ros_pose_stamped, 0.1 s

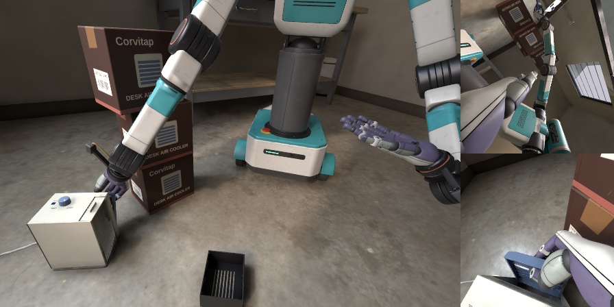R 521 -540 117, 53 -50 -69, -85 -32 -42, 6, tips 15 38 121, 21 57 122, 3 60 122, -12 56 119, -27 58 107. L 420 187 456, 4 -35 93, 33 89 32, 27, tips 56 -104 74, 27 -141 92, 5 -150 97, -17 -142 92, -40 -121 80. Camera 919 -44 575, -85 -19 -49, -24 97 5
right_pose: {position: {x: 0.5210, y: -0.5398, z: 0.1168}, orientation: {x: 0.710, y: -0.582, z: 0.395, w: 0.028}}
right_gripper: {position: 0.0058}
right_thumb: {thumb_x: 0.0153, thumb_y: 0.0377, thumb_z: 0.1211}
right_index: {index_x: 0.0212, index_y: 0.0567, index_z: 0.1216}
right_middle: {middle_x: 0.0033, middle_y: 0.0602, middle_z: 0.1222}
right_ring: {ring_x: -0.0124, ring_y: 0.0562, ring_z: 0.1194}
right_little: {little_x: -0.0274, little_y: 0.0579, little_z: 0.1072}
left_pose: {position: {x: 0.4198, y: 0.1867, z: 0.4563}, orientation: {x: 0.173, y: 0.052, z: -0.163, w: 0.970}}
left_gripper: {position: 0.0266}
left_thumb: {thumb_x: 0.0557, thumb_y: -0.1036, thumb_z: 0.0744}
left_index: {index_x: 0.0269, index_y: -0.1406, index_z: 0.0916}
left_middle: {middle_x: 0.0049, middle_y: -0.1497, middle_z: 0.0972}
left_ring: {ring_x: -0.0172, ring_y: -0.1417, ring_z: 0.0923}
left_little: {little_x: -0.0400, little_y: -0.1210, little_z: 0.0802}

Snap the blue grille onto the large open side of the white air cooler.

right_pose: {position: {x: 0.5225, y: -0.5397, z: 0.1154}, orientation: {x: 0.691, y: -0.601, z: 0.401, w: 0.020}}
right_gripper: {position: 0.0104}
right_thumb: {thumb_x: 0.0153, thumb_y: 0.0357, thumb_z: 0.1213}
right_index: {index_x: 0.0212, index_y: 0.0597, index_z: 0.1226}
right_middle: {middle_x: 0.0034, middle_y: 0.0628, middle_z: 0.1225}
right_ring: {ring_x: -0.0124, ring_y: 0.0582, ring_z: 0.1194}
right_little: {little_x: -0.0274, little_y: 0.0603, little_z: 0.1072}
left_gripper: {position: 0.0267}
left_thumb: {thumb_x: 0.0553, thumb_y: -0.1037, thumb_z: 0.0744}
left_index: {index_x: 0.0268, index_y: -0.1406, index_z: 0.0917}
left_middle: {middle_x: 0.0047, middle_y: -0.1490, middle_z: 0.0978}
left_ring: {ring_x: -0.0171, ring_y: -0.1416, ring_z: 0.0924}
left_little: {little_x: -0.0400, little_y: -0.1205, little_z: 0.0799}
